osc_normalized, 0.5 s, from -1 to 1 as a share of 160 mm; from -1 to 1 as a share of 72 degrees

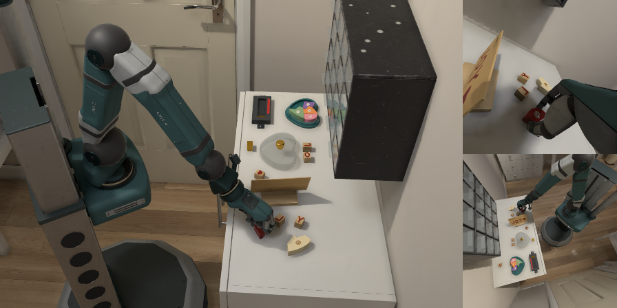R 354 -339 823, 12 3 -99, 49 -87 3, 17, tips 15 25 124, 15 69 125, 6 44 67. Base. Camera -44 -1013 1855, 31 65 -70, 89 -45 -2

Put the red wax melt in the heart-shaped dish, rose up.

[0.078, 0.032, 0.244, 0.001, -0.015, 0.006, 0.96, 0.000, 0.000, 0.000, 0.000, 0.000, 0.000, 0.000, 0.000, 0.000, 0.000, 0.000, 0.000]
